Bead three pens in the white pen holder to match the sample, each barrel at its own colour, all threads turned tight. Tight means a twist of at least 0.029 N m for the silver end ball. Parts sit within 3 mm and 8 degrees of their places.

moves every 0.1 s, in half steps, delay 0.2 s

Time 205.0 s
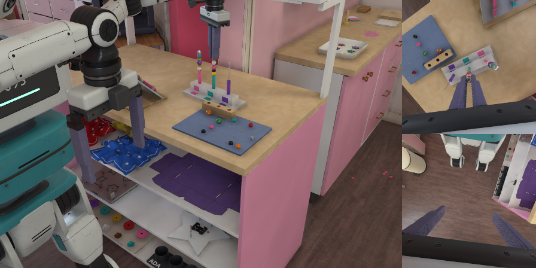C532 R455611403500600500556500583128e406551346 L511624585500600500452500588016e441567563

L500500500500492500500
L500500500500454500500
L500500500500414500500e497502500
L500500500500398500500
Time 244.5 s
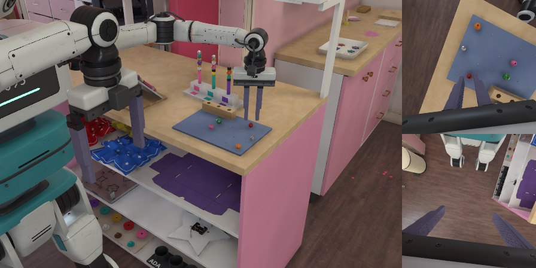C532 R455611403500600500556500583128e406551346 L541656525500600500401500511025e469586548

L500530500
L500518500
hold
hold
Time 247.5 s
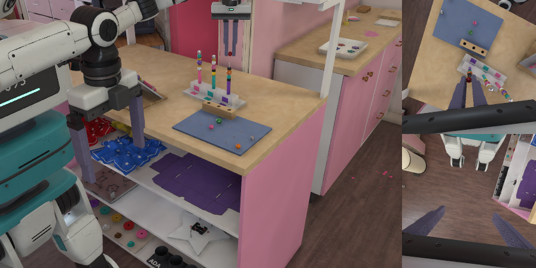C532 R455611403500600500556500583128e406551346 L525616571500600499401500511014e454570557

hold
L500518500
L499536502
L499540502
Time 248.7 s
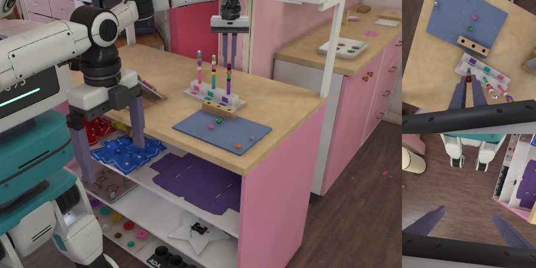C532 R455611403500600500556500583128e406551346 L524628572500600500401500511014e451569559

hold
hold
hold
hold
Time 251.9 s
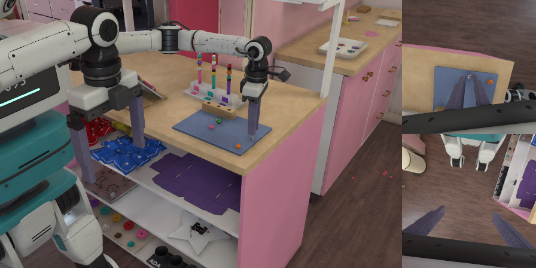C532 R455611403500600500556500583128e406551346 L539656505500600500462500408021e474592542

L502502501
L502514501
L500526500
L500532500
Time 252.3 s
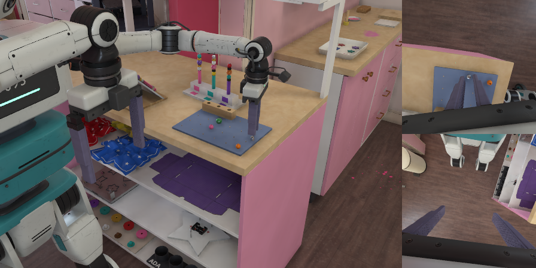C532 R455611403500600500556500583128e406551346 L539657505500600500462500408021e474592542

L500532500
L500520500
hold
L502500501
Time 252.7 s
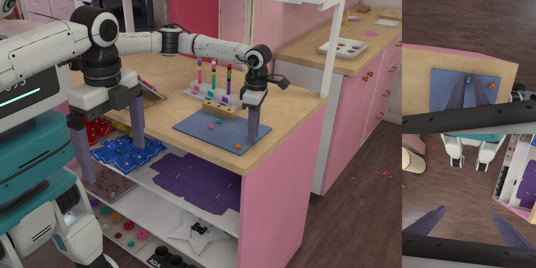C532 R455611403500600500556500583128e406551346 L539663505500600500462500408021e474594541

hold
L500500500500500500489
hold
hold
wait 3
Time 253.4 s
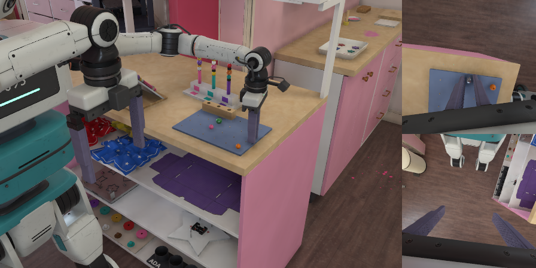C532 R455611403500600500556500583128e406551346 L539664505500600500462500408021e474594541

L500498500
L500486500500500500497
L500470503
L495452519500498500500
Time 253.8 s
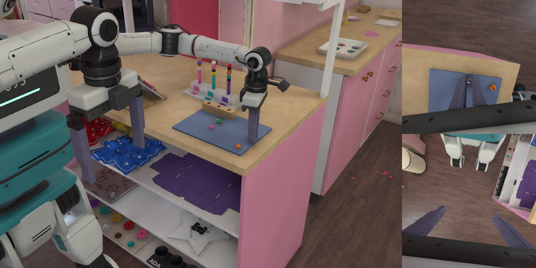C532 R455611403500600500556500583128e406551346 L539663505500600500462500408013e474594542

L489440540500496500500
L485440562500494500500
L483444581499492502500
L480446588499492502500
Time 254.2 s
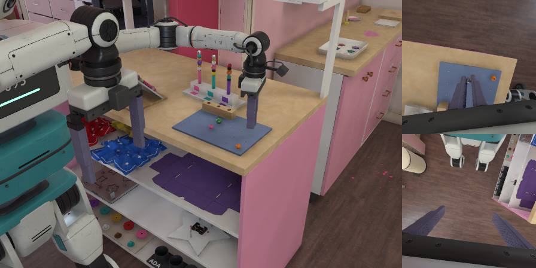C532 R455611403500600500556500583128e406551346 L538652511500600500464500407013e472590544

L480446588500492500500
L480444588502490501500
L481444589502490501500
L481446589500492500500
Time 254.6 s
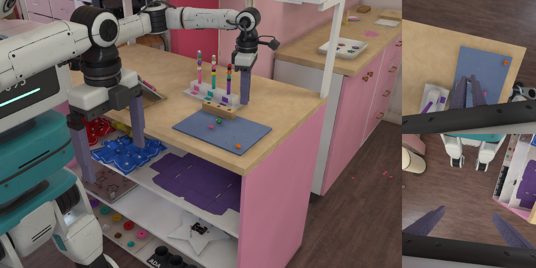C532 R455611403500600500556500583128e406551346 L534640530500600500470500405013e463579552

L478446590500492500500e472482516
L478446590502490501500e480486510
L481448586502490501500e485488506
L479448585502492501500
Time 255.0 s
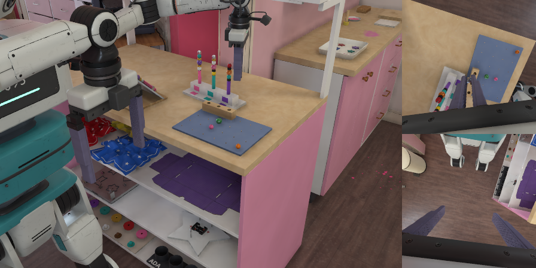C532 R455611403500600500556500583128e406551346 L529628550500600499476500403013e456573557

L482450582500492500500
L485464565502494501500
L491476541502496501500e504488495
L496488518e500486497
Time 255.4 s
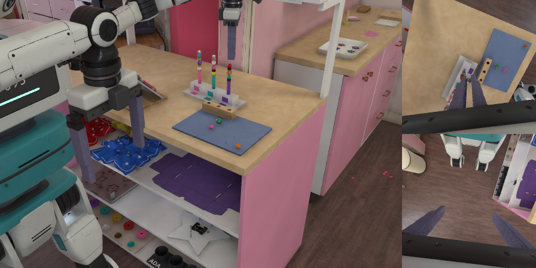C532 R455611403500600500556500583128e406551346 L525617568500600499483499401013e454570558

hold
L502500501
hold
L500502500
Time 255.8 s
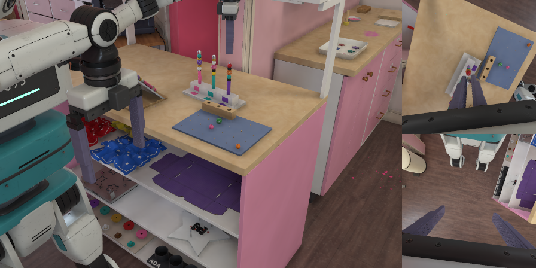C532 R455611403500600500556500583128e406551346 L524615571500600500484500401013e454569557

L502514501
L503528500
L503534500
L502532501
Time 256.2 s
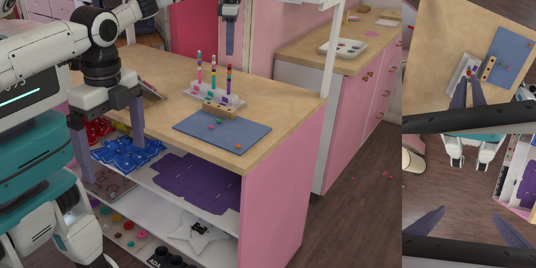C532 R455611403500600500556500583128e406551346 L525617572500600500484500401013e454569557

L502526501
L500518500
L501510498
hold
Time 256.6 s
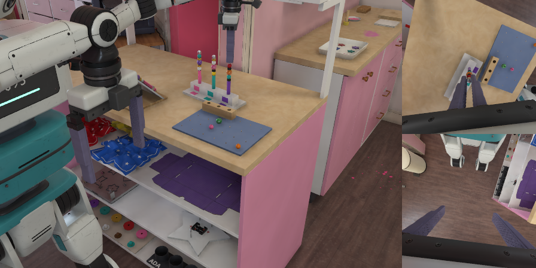C532 R455611403500600500556500583128e406551346 L525623572500600500484500401013e453569558

L500502500
hold
L500502500500504500500
L500502500500536500500
L500502500500574500500
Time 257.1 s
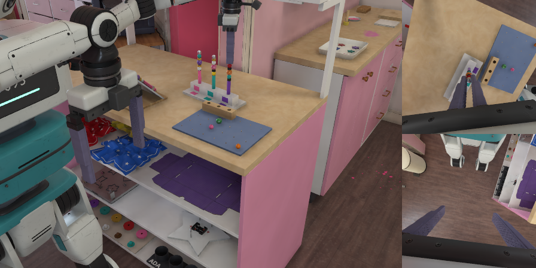C532 R455611403500600500556500583128e406551346 L525624572500600500484500401013e452569558

L500502500500594500500
L500502500500598500500
L500502500500598500500
L502502501500598500500
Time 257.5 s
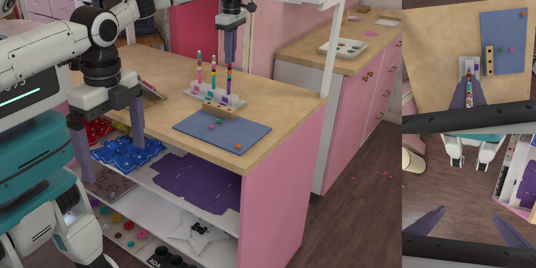C532 R455611403500600500556500583128e406551346 L525624572500600500434500425013e452568558

L502500501500598500500e500508500
L500500500500598500500
L500500500500598500500
L499500502502598501500
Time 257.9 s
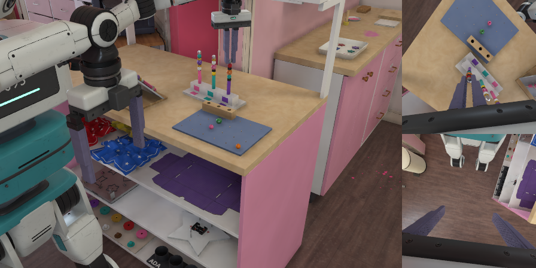C532 R455611403500600500556500583128e406551346 L525624572500600500401500489013e452569558

L500500500500598500500
L500500500500596500500
L500500500500596500500
L500500500500594500500e500506500
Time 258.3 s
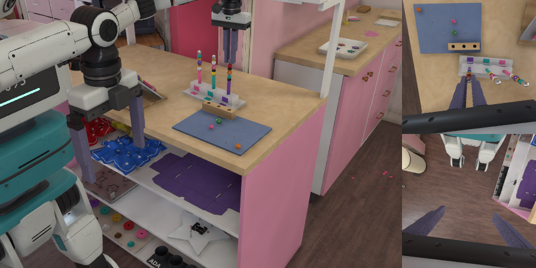C532 R455611403500600500556500583128e406551346 L525624572500600500420500559013e452569558

L500500500500560500500
L500500500500522500500
hold
hold
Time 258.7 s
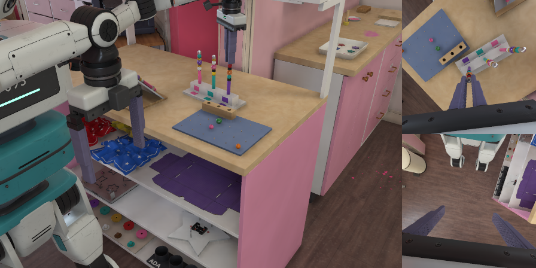C532 R455611403500600500556500583128e406551346 L525624572500600500462500592013e452570558

L500500500500500500508
hold
hold
hold
L500500500500496500500
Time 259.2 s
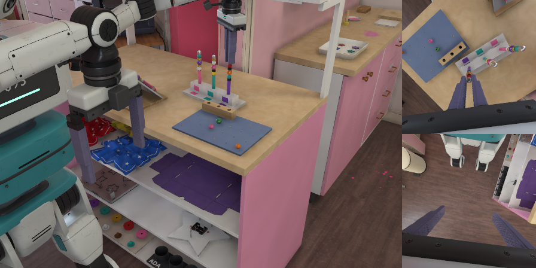C532 R455611403500600500556500583128e406551346 L525624572500600500462500593021e452570558

L500500500500462500500
L500500500500422500500
L500500500500404500500
L500500500500402500500
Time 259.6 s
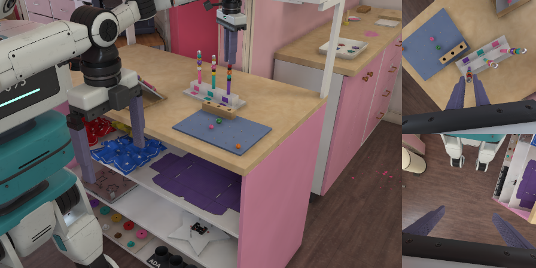C532 R455611403500600500556500583128e406551346 L525624572500600500452500588021e452569558

L500500500500400500500e502504501
L500500500500400500500
L500500500500400500500
L500500500500400500500
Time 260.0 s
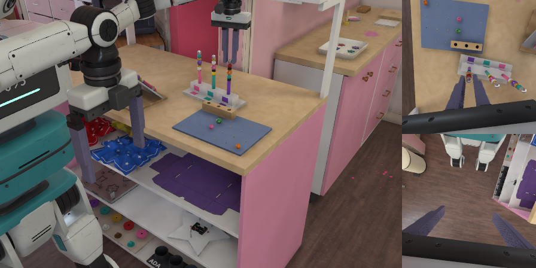C532 R455611403500600500556500583128e406551346 L525624572500600500405500532021e452569558

L500500500500400500500
L500500500500402500500
L500500500500402500500
L500500500500400500500e500504500
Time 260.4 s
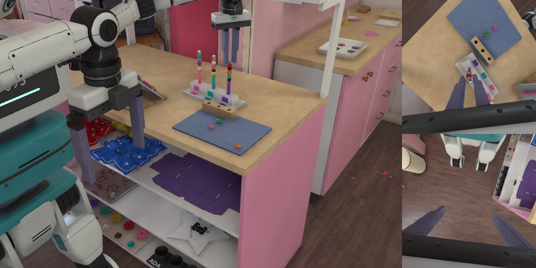C532 R455611403500600500556500583128e406551346 L525624572500600500409500458021e452569558

L500500500500400500500
L500500500500406500500
L500500500500438500500
hold
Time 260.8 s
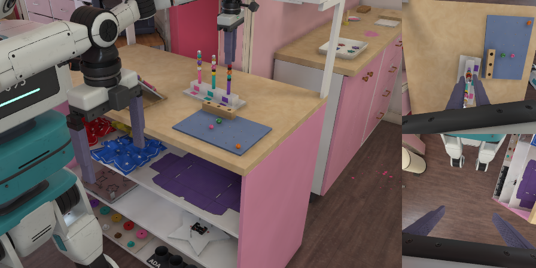C532 R455611403500600500556500583128e406551346 L525624571500600500462500407021e452569558

L500500500500496500500
hold
hold
L500500500500500500488
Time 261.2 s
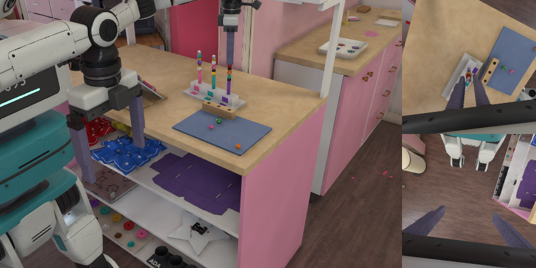C532 R455611403500600500556500583128e406551346 L525624572500600500489500401021e452568558

hold
hold
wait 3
L500500500500506500500
L500500500500538500500
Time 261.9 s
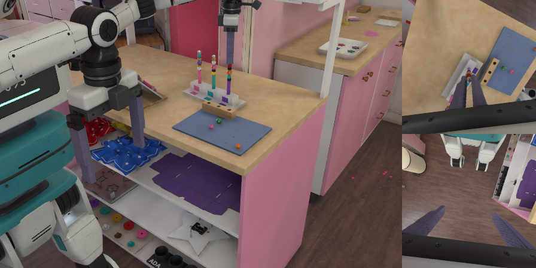C532 R455611403500600500556500583128e406551346 L525624572500600500490500401013e452568558

L500500500500578500500
L500500500500596500500
L500500500500598500500
L500500500500600500500e502506501
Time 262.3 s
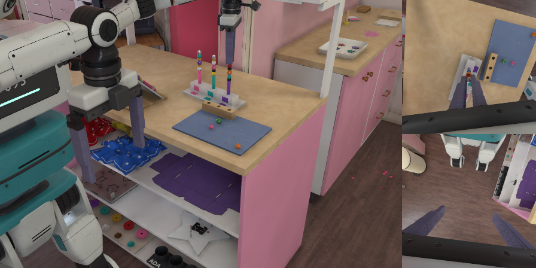C532 R455611403500600500556500583128e406551346 L525624572500600500461500408013e452568558

L500500500500600500500
L500500500500600500500
L502500501500600500500
L502500501500600500500
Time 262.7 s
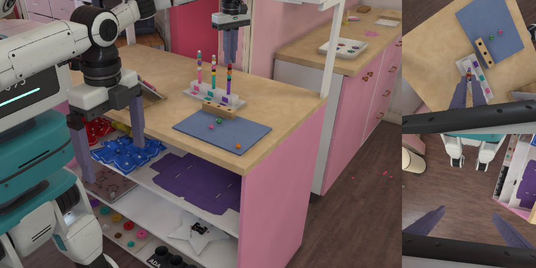C532 R455611403500600500556500583128e406551346 L525624571500600500408500460013e452569558

L500500500500600500500
L500500500501600498500
L500500500501600498500e498506503
L500500500500600500500
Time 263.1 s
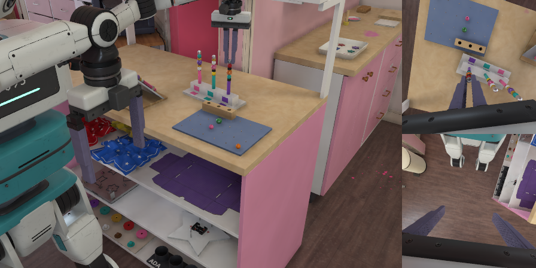C532 R455611403500600500556500583128e406551346 L525624571499600500406499534013e453569558

L500500500500596500500
L500500500500562500500
L500500500500522500500
hold
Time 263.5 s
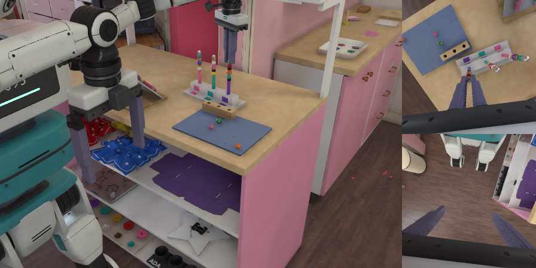C532 R455611403500600500556500583128e406551346 L525624572500600500454500589013e452569558

hold
L502500501500500500510
L502500501500500500508
L500500500
hold
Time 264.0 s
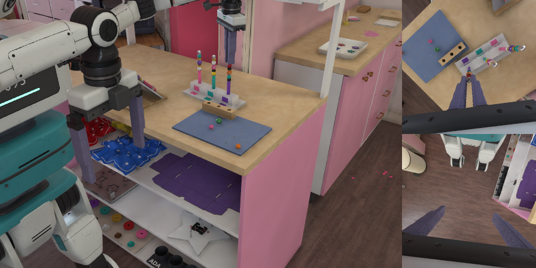C532 R455611403500600500556500583128e406551346 L525624572500600500463500593013e452569558

hold
hold
L500500500500482500500
L500500500500442500500
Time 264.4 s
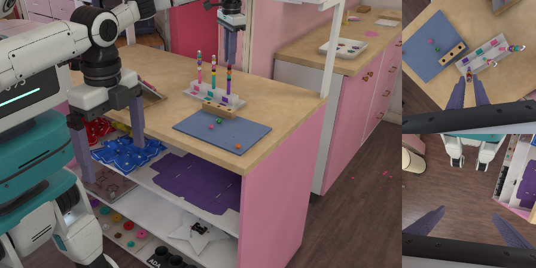C532 R455611403500600500556500583128e406551346 L525624572500600500463500593021e452569558

L500500500500410500500
L500500500500400500500
L500500500500400500500
L500500500500402500500e500504500
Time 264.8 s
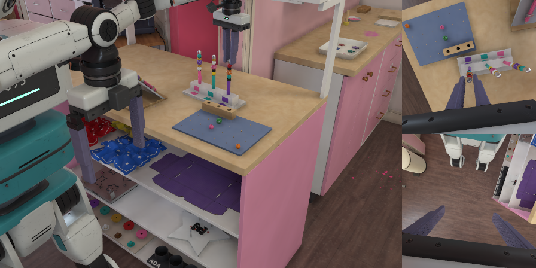C532 R455611403500600500556500583128e406551346 L525624572500600500424500565021e452569558

L500500500500402500500
L500500500500400500500
L500500500500400500500
L500500500500400500500
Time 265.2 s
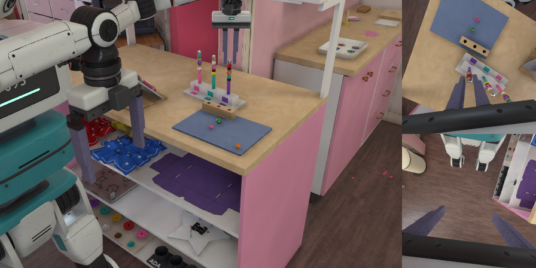C532 R455611403500600500556500583128e406551346 L525624571500600500400500496021e452569558

L500500500500400500500
L500498500500400500500e497504500
L500500500501400498500
L500500500501400498500
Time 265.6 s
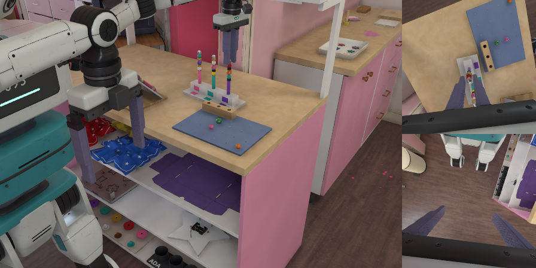C532 R455611403500600500556500583128e406551346 L525624572499600500430500428021e452568558

L499500502500420500500
L500500500500460500500
hold
hold
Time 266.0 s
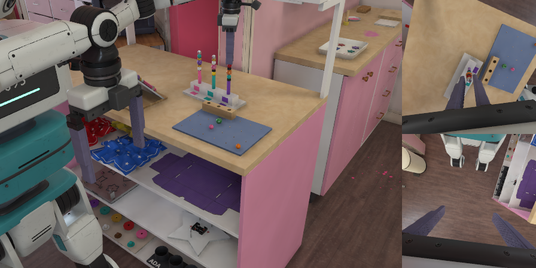C532 R455611403500600500556500583128e406551346 L525624572500600500487500401021e452568558

L500500500498500499488
hold
L500500500500500500500
hold
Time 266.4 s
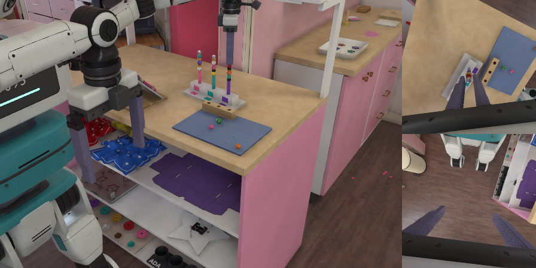C532 R455611403500600500556500583128e406551346 L525624572500600500489500401019e452568558

L500500500500506500500
L500500500500538500500
L500500500500576500500
L500500500500596500500
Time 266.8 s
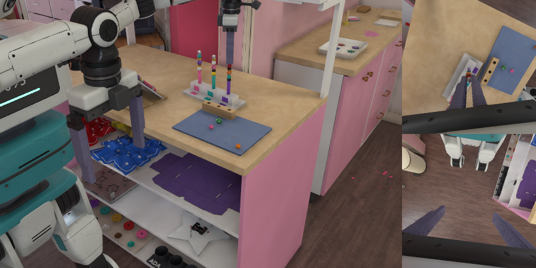C532 R455611403500600500556500583128e406551346 L525624572500600500483500401013e452568558

L502500501500600500500
L502500501500600500500
L500500500500600500500e500506500
L500500500500600500500
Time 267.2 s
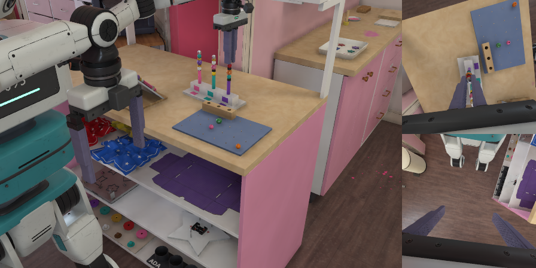C532 R455611403500600500556500583128e406551346 L525624572500600499423500436013e452568558

L500500500500600500500
L500500500501598498500
L500500500501598498500
L500500500500600500500
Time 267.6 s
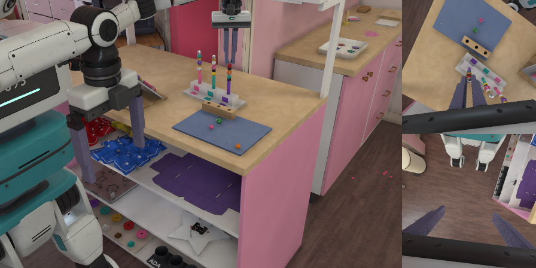C532 R455611403500600500556500583128e406551346 L525624572500600500400500507013e452569558

L500500500500600500500e502508501
L500500500500600500500
L500500500500596500500
L502500501500562500500
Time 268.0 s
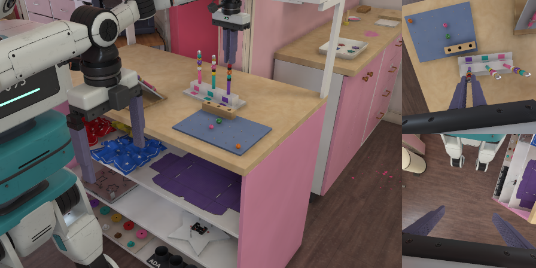C532 R455611403500600500556500583128e406551346 L525624572500600500432500573013e452569558

hold
hold
hold
L500500500501500498510
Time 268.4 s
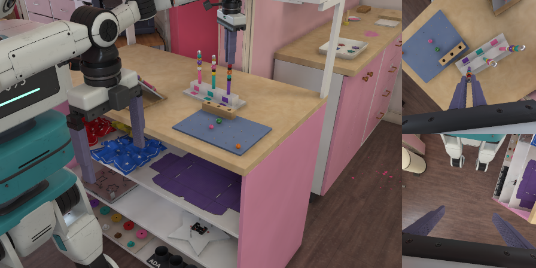C532 R455611403500600500556500583128e406551346 L525624572500600499463501593013e452570558

L500500500500502500509
hold
hold
hold
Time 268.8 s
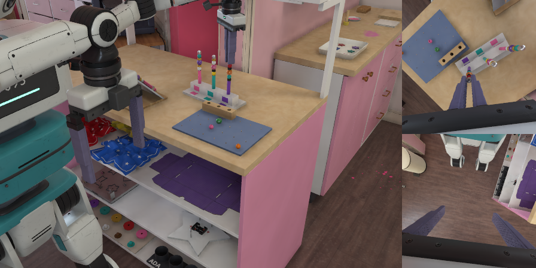C532 R455611403500600500556500583128e406551346 L525624572500600499464501593013e452569558

hold
L500500500500480500500
L500500500502440501500
L500500500502412501500
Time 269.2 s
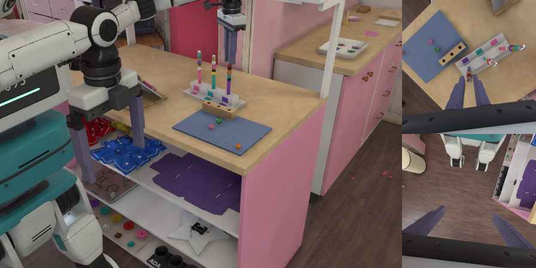C532 R455611403500600500556500583128e406551346 L525624572500600499462501592022e452570558

L500500500500402500500
L500500500501400498500
L500500500501400498500e496502502
L500500500500400500500
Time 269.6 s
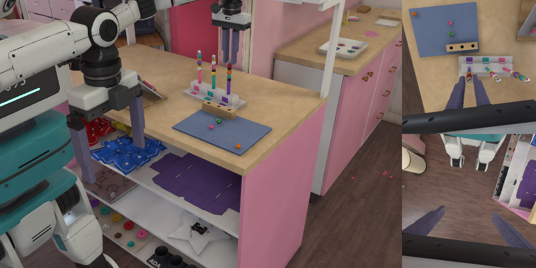C532 R455611403500600500556500583128e406551346 L525624572500600500414500550022e453569558

L500500500498400499500
L500500500500400500500
L498498499500400500500
L500500500500400500500
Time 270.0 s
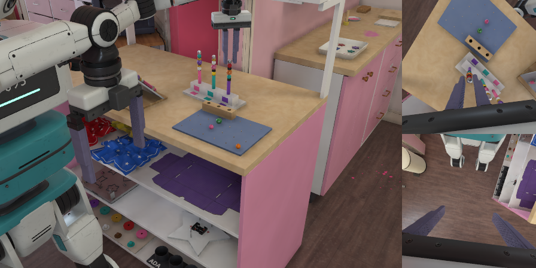C532 R455611403500600500556500583128e406551346 L525624572500600500403500477022e452569558

L500500500500400500500e497502500
L500500500498400499500
L500500500500400500500
L500500500500418500500
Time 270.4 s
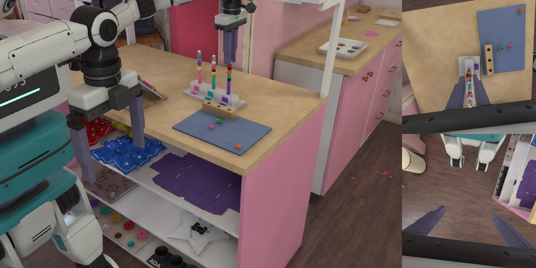C532 R455611403500600500556500583128e406551346 L525624571500600500445500416022e452569558

L501500498500458500500
hold
hold
L500500500500502500487
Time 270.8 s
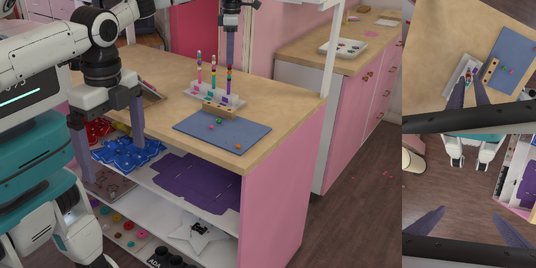C532 R455611403500600500556500583128e406551346 L525624572500600500490500401022e452568558

hold
hold
hold
hold
hold
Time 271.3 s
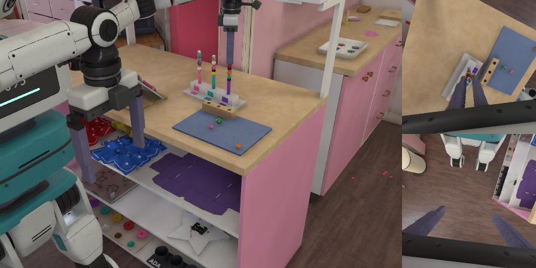C532 R455611403500600500556500583128e406551346 L525624572500600500489500401013e452568558

L500500500500504500500
L500500500500538500500
L500500500500576500500
L500500500500596500500e497504500
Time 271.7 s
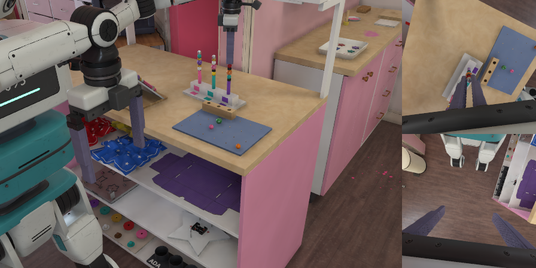C532 R455611403500600500556500583128e406551346 L525624572500600500484500401013e452568558

L500500500500600500500
L500500500500600500500
L502500501500600500500
L502500501500600500500
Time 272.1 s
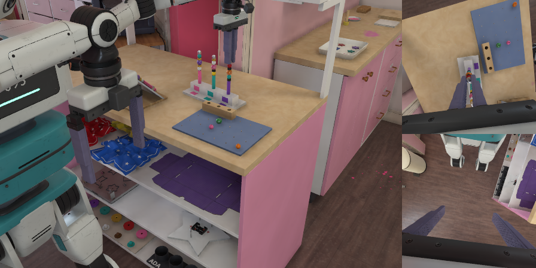C532 R455611403500600500556500583128e406551346 L525624571500600500423500436013e452569558

L500500500500598500500e502506501
L500500500500600500500
L500500500500600500500
L500500500500600500500
